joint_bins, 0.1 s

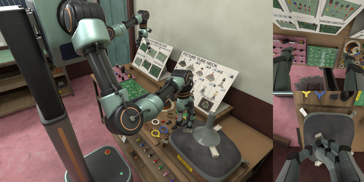R joints -9 37 110 23 -97 8, 383 -442 204, 3 -24 -97, 100 4 2, 5, tips 0 -12 146, 12 15 147, -12 5 145. L joints 53 0 55 0 -108 90, 657 237 339, 0 0 -100, 0 -100 0, 126, tips 0 75 145, 12 -74 147, -12 -74 147. Torso joints 828. Base. Camera -100 -751 760, 46 69 -56, 81 -58 -4

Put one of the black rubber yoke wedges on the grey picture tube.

129 126 126 126 129 127 0 128 128 128 128 128 128 128 128 128 128 128 128 128 128 128 255 128 128 128 128 128 128 128 128 128 128 128 128 128
